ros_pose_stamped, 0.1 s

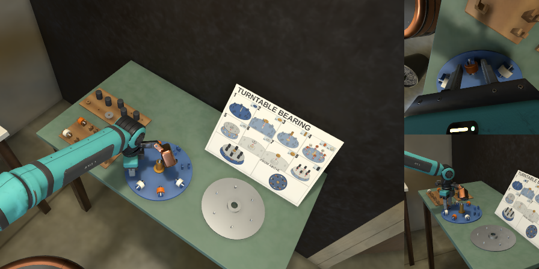R 623 38 828, 0 0 -100, 72 70 0, 43. Camera 246 -393 1847, 53 26 -81, 60 -79 14
pose: {position: {x: 0.6235, y: 0.0379, z: 0.8280}, orientation: {x: 0.389, y: 0.921, z: -0.001, w: 0.001}}
gripper: {position: 0.0426}

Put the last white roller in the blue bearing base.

pose: {position: {x: 0.6236, y: 0.0386, z: 0.8588}, orientation: {x: 0.385, y: 0.923, z: 0.003, w: 0.002}}
